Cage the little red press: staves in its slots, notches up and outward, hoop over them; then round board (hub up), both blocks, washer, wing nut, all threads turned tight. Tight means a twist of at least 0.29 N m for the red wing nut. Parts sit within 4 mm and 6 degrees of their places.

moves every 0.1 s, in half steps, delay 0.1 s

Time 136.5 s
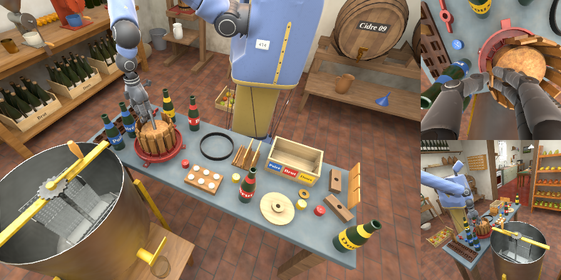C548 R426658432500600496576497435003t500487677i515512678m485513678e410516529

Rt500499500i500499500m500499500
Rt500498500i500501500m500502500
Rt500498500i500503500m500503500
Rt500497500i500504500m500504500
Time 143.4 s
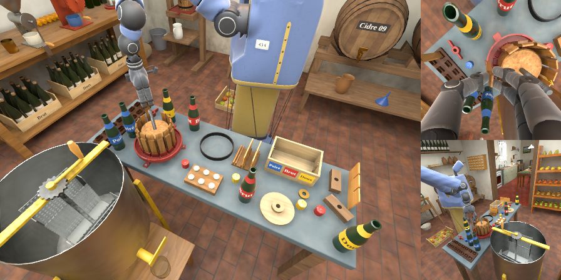C548 R430647442500600501544501410003t500486677i515512679m485512678e416506537

hold
R501496504498500501500
R503496501
hold
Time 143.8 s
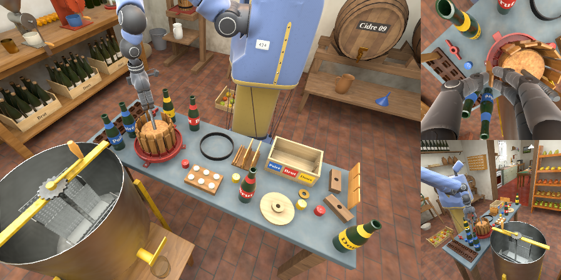C548 R430649442500600500544500410003t500486677i515512679m485512678e415507537

R506498492499500498500
R510502478496498495500
R512506473496496495500
R510506480
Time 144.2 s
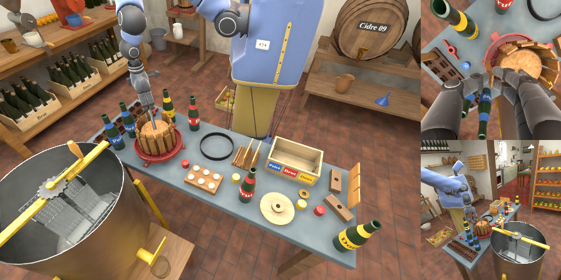C548 R431649439502600499545498411003t500486677i515512679m485512678e414508535

R509504489
R507504496
R504504499
R503506501
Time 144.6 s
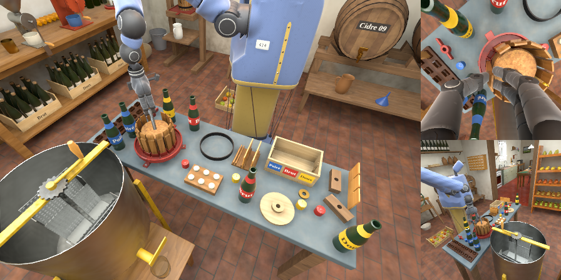C548 R433652436503600498546497411003t500486677i515512679m485512678e413509532

R503508501
R503512501
R503514503
R501514504497500499500
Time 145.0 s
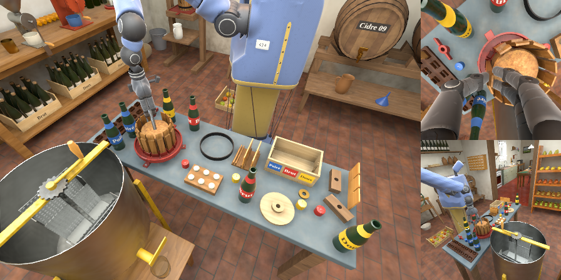C548 R432654436503600498546497411003t500486677i515512679m485512678e413511531

R501514504
R501514504
R503508503
hold
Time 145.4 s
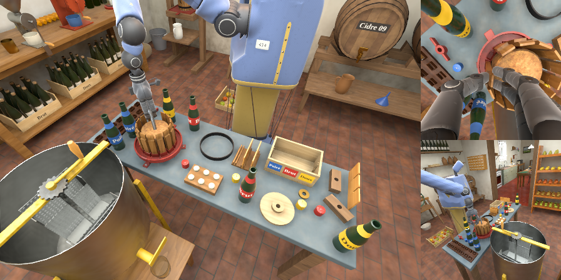C548 R432658436504600497546496411003t500486677i515512679m485512678e411513531

hold
hold
R501498502t500506498i500494498m500496499
Rt500502499i500498499m500499499
Rt500499500i500501500m500501500
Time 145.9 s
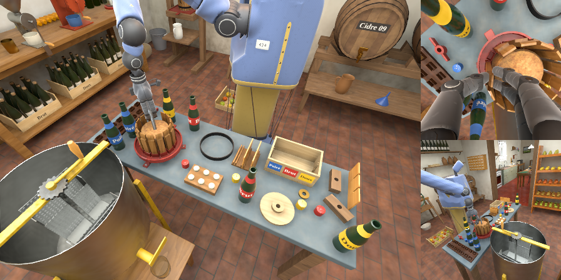C548 R432658436504600497546496411003t500486677i515512679m485512678e411514531

Rt500498500i500502500m500502500
Rt500497500i500503500m500503500
Rt500496500i500504500m500504500
Rt500494500i500507500m500506500
hold
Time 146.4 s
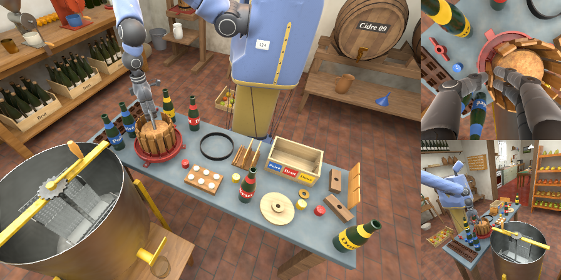C548 R432659436504600497546496411011t500482677i515516679m485516678e411514531

Ri500503500
hold
R503492501i500500499
R503474501
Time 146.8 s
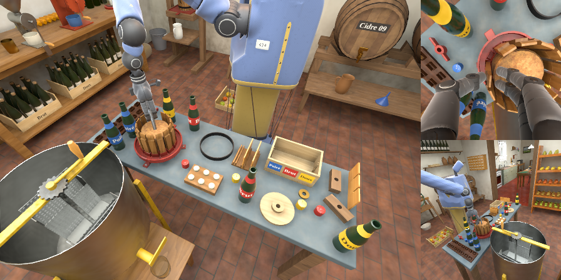C548 R432658437504600497546496411019t500478677i515520679m485520678e411514531

R503450501e512478517
R503426501e521466527
R502410506e526462534
R493408523500494500500e525464553
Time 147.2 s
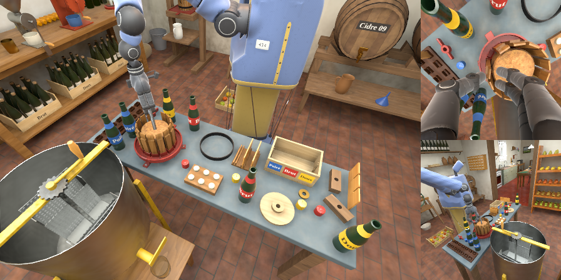C548 R432644437503600497546496411019t500478677i515520678m485520678e415506537

R484418547500486500500e530462568
R470454577500478500500e530468581
R460490599501474502500e522486588
R455512609503470501500e512504591
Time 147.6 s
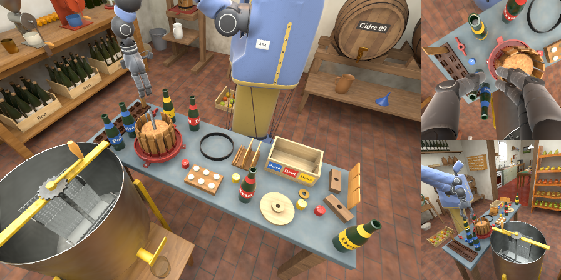C548 R426633452504600497559495419019t500478677i515520678m485520678e421500556

R455524613503466501500e513508586
R455532613501464502500e518504582
R456536613501464502500e521500573
R459538608501466504500
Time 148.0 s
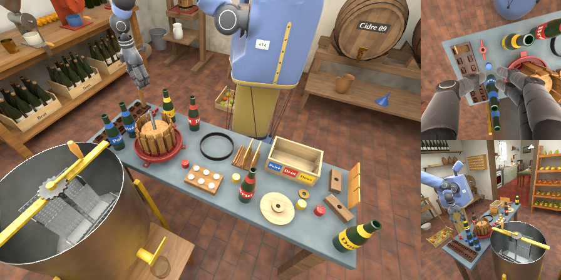C548 R416639474504600497576495435019t500478677i515520678m485520678e424501572

R462542598501470504500
R468544582503476501500
R475546565503482501500
R486544540501486502500
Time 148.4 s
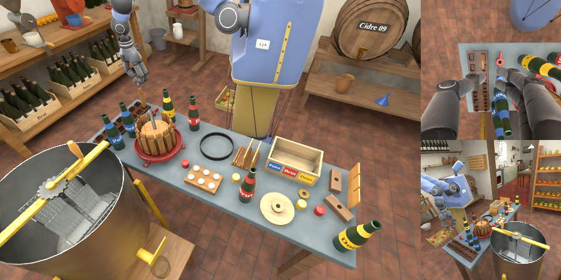C548 R408649493504600498588496452019t500478677i515520678m485520678e428502584

R496540520501490502500
R500526506
R503508501
hold
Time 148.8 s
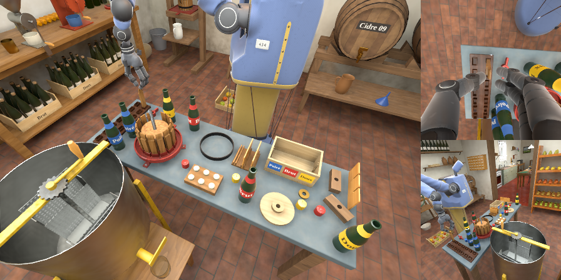C548 R406657497503600498590496458019t500478677i515520678m485520678e426505585

hold
R501512502
R499526503
R499532503
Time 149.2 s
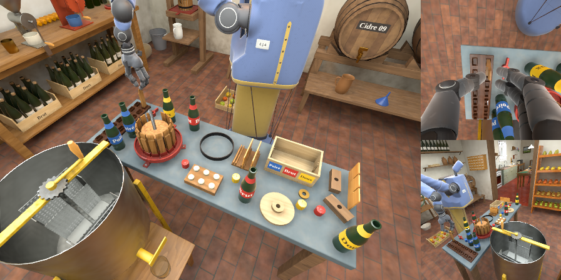C548 R406659498503600499590497457019t500478677i515520678m485520678e425505585

R501530502
R503522501
R504512501
R504504501
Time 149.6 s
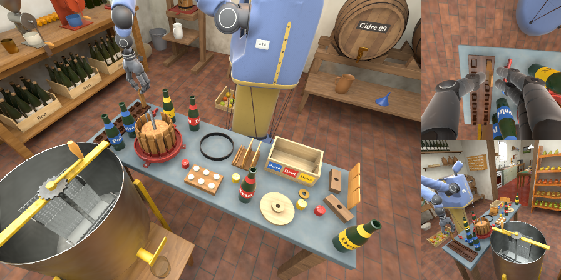C548 R405666498503600499590496457019t500478677i515520678m485520678e422509583

R503500501
hold
hold
R502496499t500505500i500496500m500496500
Rt500506500m500495500
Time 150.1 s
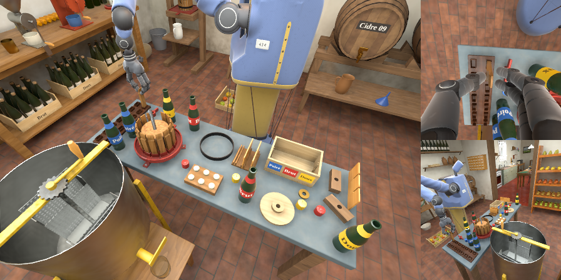C548 R405666498503600499590497457019t500478677i515520678m485520678e421510583

Ri500496500m500495500
Rt500506500i500496500m500495500
Rt500506500i500496500m500495500
Rt500506500i500496500m500495500
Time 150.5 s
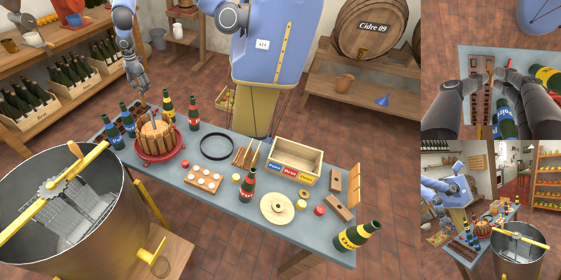C548 R405666497503600499590497457006t500486677i515515678m485514678e421510583

Rt500500499i500495500m500500499
Rt500503498i500498499m500497498
Rt500507497i500497498m500495498
R502494499t500510496i500496498m500493498
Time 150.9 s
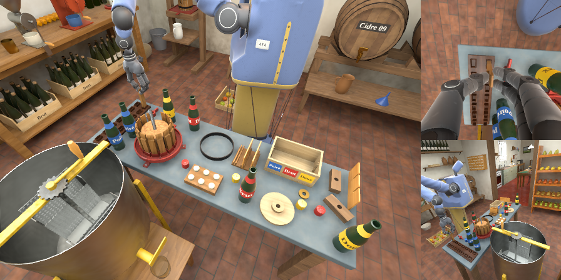C548 R405666497503600499590497457005t500486677i515513678m485514678e421510583

R502472499
R505446496500504500500i500495498e525472507
R517428480501514502500
R531418460501524502500
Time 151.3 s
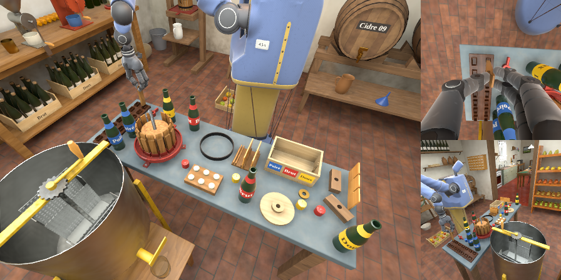C548 R406659496503600499589497455003t500488677i515514678m485513678e424507584

R542414440500534500500
R548414428500542500500
R554418420500546500500e500480460
R557422416502550499500e498478448
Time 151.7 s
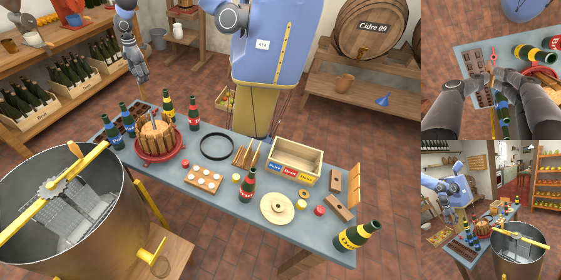C548 R415640482501600498574498432003t500488676i515514678m485513678e428501581

R560424413502554499500e496480440
R564428410500554500500e498480435
R563434408500552500500e499478427
R562448406500550500500e495486420
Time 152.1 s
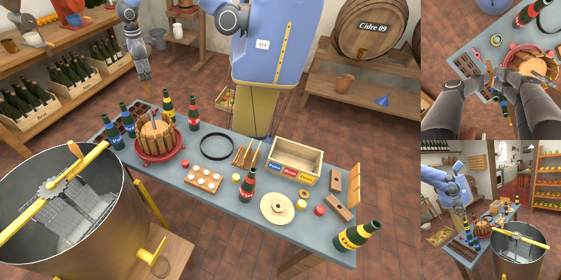C548 R429624463499600499541500409003t500488676i515514678m485513678e429494568

R560482411499546498500e463524417
R553520424499542498500e448542418
R530562455499534498500
R510590484497522499500
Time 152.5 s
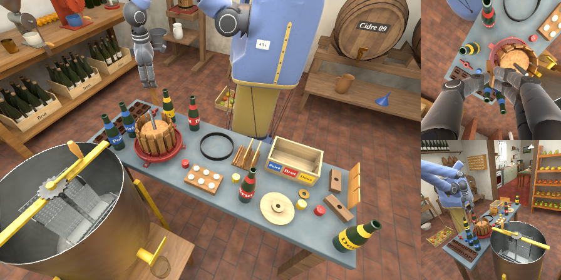C548 R440624445499600501509501400003t500488676i515514678m485513678e425495548

R504594501497512499500
R503584503
R503564503
R503548503
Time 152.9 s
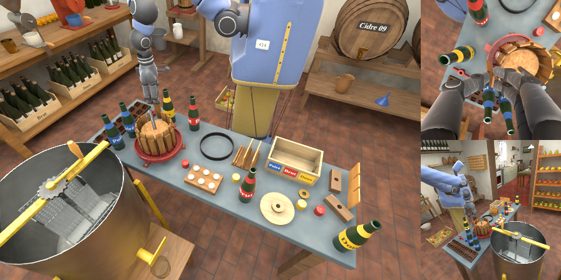C548 R441644444500600501501501400003t500488676i515514678m485513678e417505538

R503526503
Rt500505498i500496498m500496498
hold
hold
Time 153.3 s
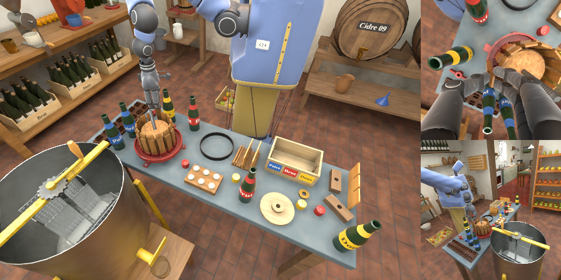C548 R441649444500600500501500400003t500488677i515514678m485513678e414508536

R501502485496494501500
R501508470492488502500
R500508473
R501504483
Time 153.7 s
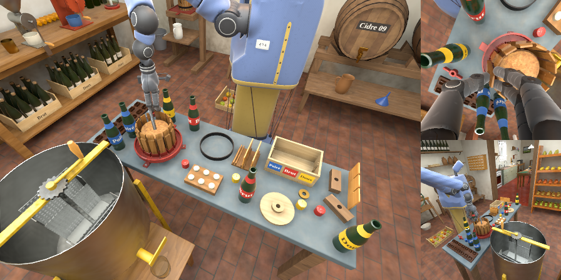C548 R441650440499600497506497400003t500488677i515514678m485513678e413509534

R503502491
R503504497
R502506499
R503508501
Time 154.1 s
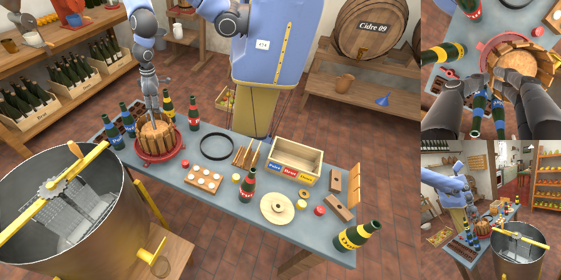C548 R441652438499600497506497400003t500488677i515514678m485513678e413510531

R503510501e495508497
R503512503e494508496
R503514503497498499500
R503516503
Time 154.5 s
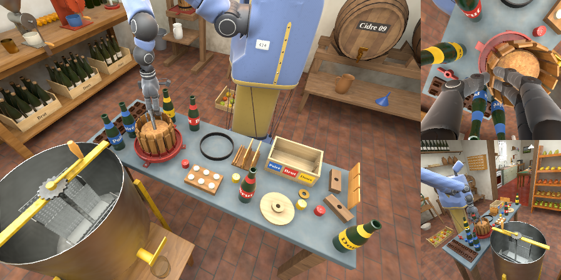C548 R441655438499600497506497400003t500488677i515514678m485513678e413511530

R502514506498500501500
R503510503
hold
R503498501
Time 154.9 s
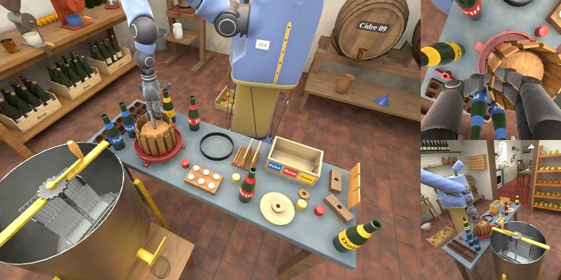C548 R441659439499600496507496400004t500488677i515514678m485513678e411513530

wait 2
Rt500504499i500496499m500497499
R503498501t500501500i500499500m500499500
Rt500499500i500501500m500501500
Rt500498500i500502500m500502500
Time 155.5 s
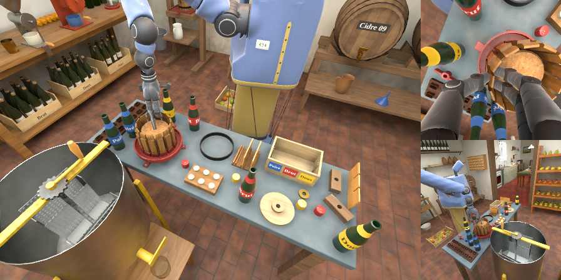C548 R441658439499600496507496400006t500486677i515515678m485514678e411513530

Rt500497500i500504500m500503500
Rt500496500i500505500m500505500
Rt500493500
Ri500502500
Rm500502500
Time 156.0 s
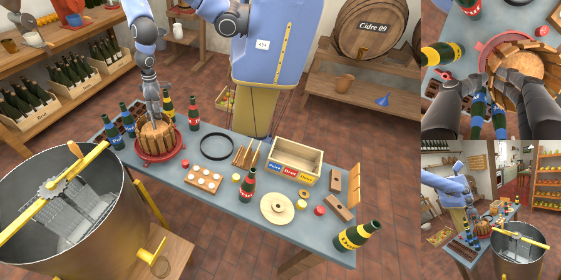C548 R441659439499600496507496400014t500482677i515519678m485518678e411514530

hold
R503494501
R503478501
R503456501
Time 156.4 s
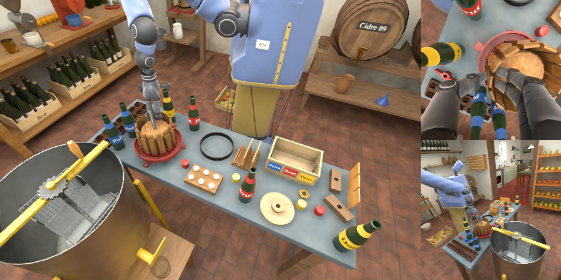C548 R441658439499600496507496400019t500478677i515520678m485520678e411513530

R503432503
R503414501
R503406501e529460537
R503406501e532458534
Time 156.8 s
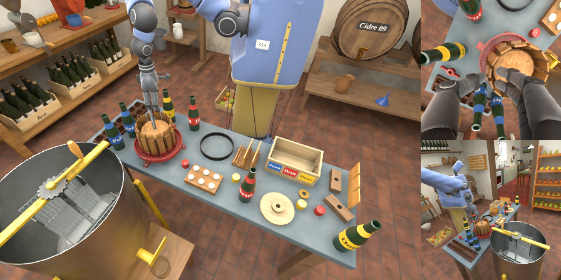C548 R441643438499600495507495400019t500478677i515520678m485520678e416505539

R503418501
R502436499
R500464500
hold
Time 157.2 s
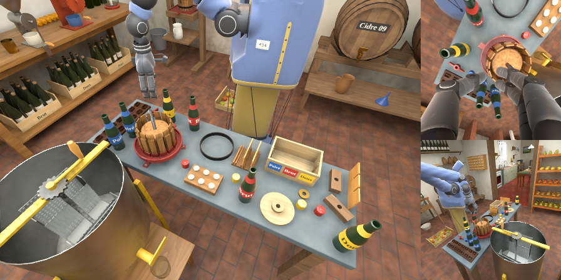C548 R441628438499600495507495400019t500478677i515520678m485520678e421499543

hold
hold
hold
R505496503
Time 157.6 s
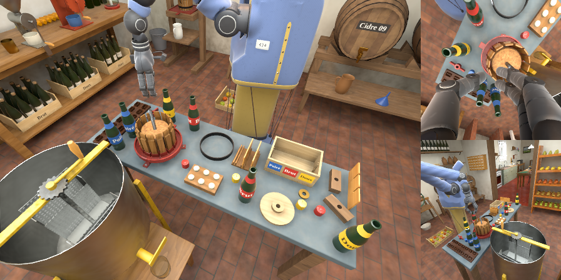C548 R440627438499600496507496400019t500478677i515520678m485520678e421499543

R505496503
R505496503
hold
R503498503
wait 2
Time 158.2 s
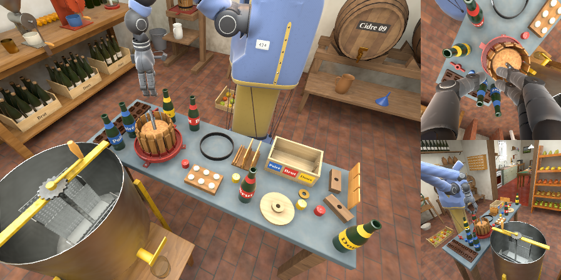C548 R441626439499600496507496400019t500478677i515520678m485520678e421499544

Rt500495501i500505501m500505501
Rt500470505i500530505m500530505
Rt500437500i500553503m500565499
Rt500419484i500575490m500585484
Rt500432476i500569480m500564482
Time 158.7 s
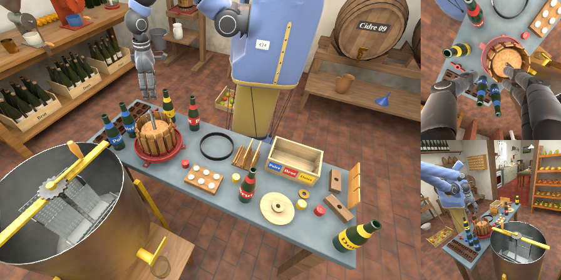C548 R441626439499600496507496400074t500450682i515545683m485548683e421499544

Rt500460478i500548480m500541480
Rt500483488i500526485
Rt500497497
Rt500496496
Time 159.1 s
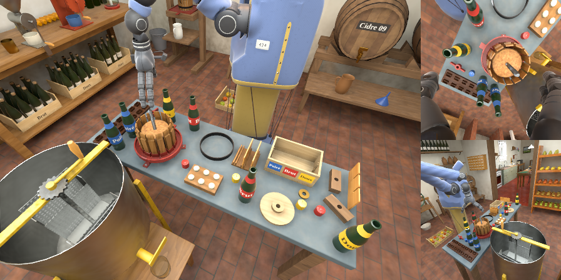C548 R441626439499600496507496400152t500386661i515615663m485615663e421499544

Rt500498498
B501502501
B502508504
B504517508
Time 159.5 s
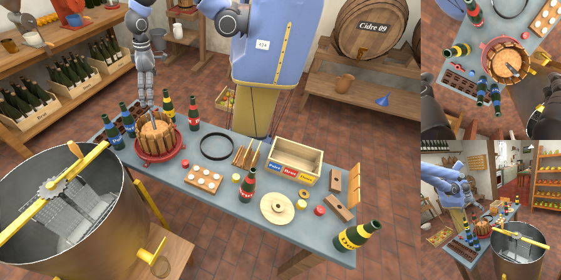C548 R441627439500600496507496400152t500381657i515619660m485618660e422499543

B506527513
B508535517
B510542520
B512549523
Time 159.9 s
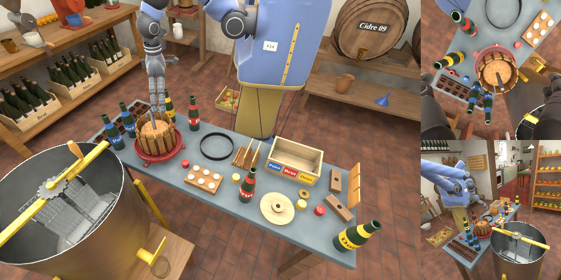C548 R459626427500600496511496401152t500381657i515619660m485618660e437498528

B513555525
B513559528
B514563530
B515566531
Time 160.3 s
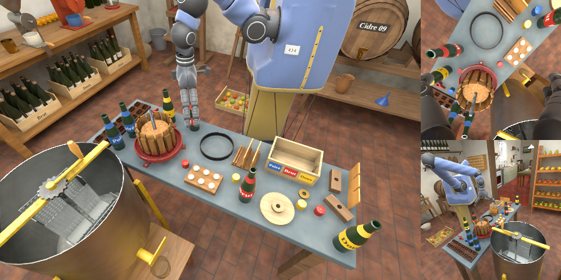C548 R488627410500600496518496402152t500381657i515619660m485618660e456499512

B515567531
B515567532
B514564531
B514562529
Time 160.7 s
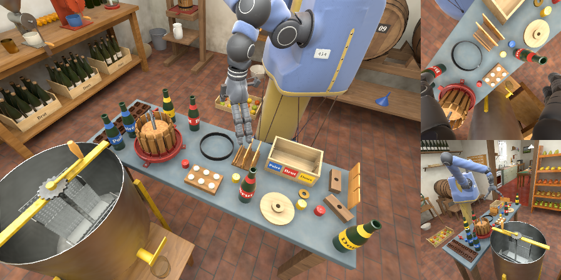C548 R530626390500600496527496404152t500381657i515619660m485618660e488499489

B513558527
B512553525
B511546522
B510540519
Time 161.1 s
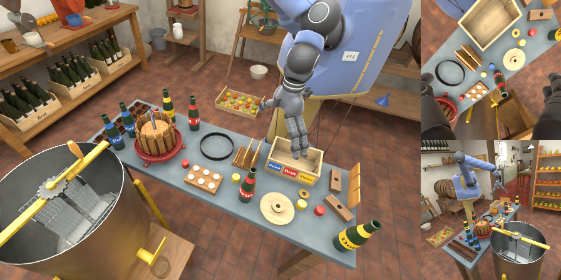C548 R567626376500600496535496407152t500381657i515619660m485618660e518499471

B507532515
B505523511
B503514507
hold
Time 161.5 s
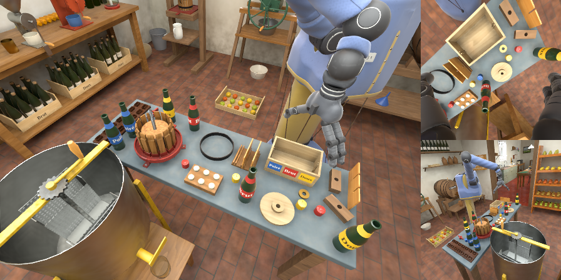C548 R591626369501600496540496408152t500381657i515619660m485618660e537499462

hold
hold
hold
hold
